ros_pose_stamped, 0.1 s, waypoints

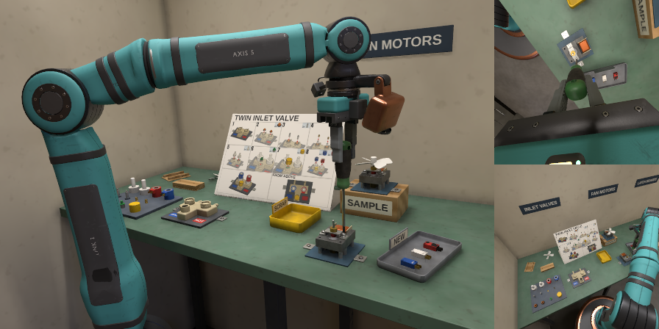R 392 -346 230, 0 0 -100, 99 -17 0, 31. Camera -300 -704 411, 72 65 -24, 66 -75 -7
pose: {position: {x: 0.3925, y: -0.3461, z: 0.2303}, orientation: {x: -0.764, y: -0.645, z: -0.001, w: 0.002}}
gripper: {position: 0.0310}

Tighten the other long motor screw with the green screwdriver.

pose: {position: {x: 0.3923, y: -0.3455, z: 0.2311}, orientation: {x: -0.627, y: -0.779, z: -0.002, w: -0.001}}
gripper: {position: 0.0216}
